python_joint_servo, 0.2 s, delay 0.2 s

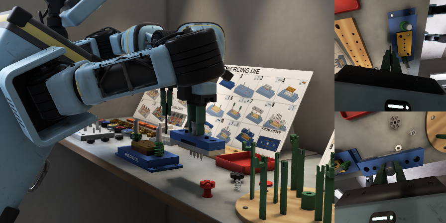R joints 146 54 -100 121 106 -91 61, 436 -237 143, 1 0 -100, 8 -100 0, 24. L joints 138 17 -91 96 -75 91 153, 476 20 150, -1 0 -100, -95 30 1, 4. Torso joints 324. Base. Camera -185 -1345 384, 43 89 -15, 90 -44 0
right.servo_j([2.549, 0.943, -1.747, 2.110, 1.848, -1.584, 1.069])
right.gripper.move(0.024)
left.servo_j([2.412, 0.289, -1.596, 1.682, -1.301, 1.594, 2.662])
left.gripper.move(0.004)
torso.move(0.324)
base.move(0.000, 0.000, 0.000)

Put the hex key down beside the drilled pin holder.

right.servo_j([2.558, 0.941, -1.740, 2.107, 1.859, -1.593, 1.070])
right.gripper.move(0.000)
left.servo_j([2.398, 0.348, -1.653, 1.432, -1.326, 1.607, 2.575])
left.gripper.move(0.000)
